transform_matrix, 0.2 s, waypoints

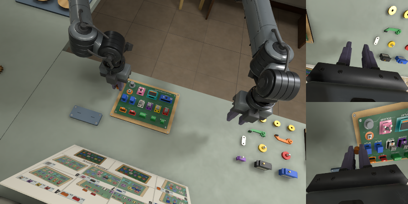R 252 -130 65, 1 0 -100, -1 100 0, 15. L 274 299 132, 0 0 -100, 0 100 0, 30. Base. Camera 595 62 703, -45 -6 -89, -29 95 8
right matrix: -1.000 -0.010 0.006 0.252 -0.010 1.000 0.004 -0.130 -0.006 0.004 -1.000 0.065; gripper: 0.015
left matrix: -1.000 0.003 0.004 0.274 0.003 1.000 -0.004 0.299 -0.004 -0.004 -1.000 0.132; gripper: 0.030
base: 0.000 0.000 0.000

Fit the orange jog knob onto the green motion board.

right matrix: -1.000 -0.009 0.003 0.240 -0.009 1.000 -0.001 -0.101 -0.003 -0.001 -1.000 0.062; gripper: 0.000
